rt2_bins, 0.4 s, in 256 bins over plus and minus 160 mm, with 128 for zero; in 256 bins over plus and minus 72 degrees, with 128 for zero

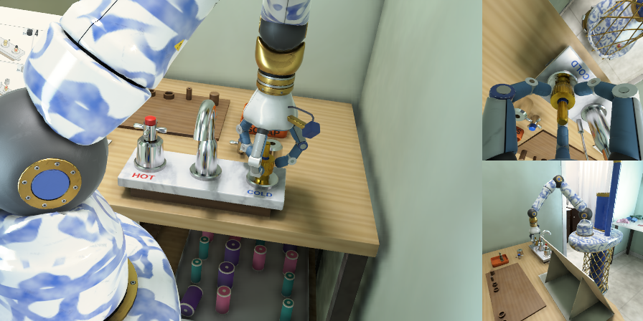R 444 -194 924, 0 0 -100, -28 96 -1, 38, tips 0 -27 132, 24 13 132, -23 14 132. Base. Camera -282 -191 1372, 85 4 -52, 11 -99 10

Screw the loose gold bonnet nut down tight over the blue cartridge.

0 127 128 128 128 128 211 195 128 131 128 126 127 129 130 127 129 128 128 128
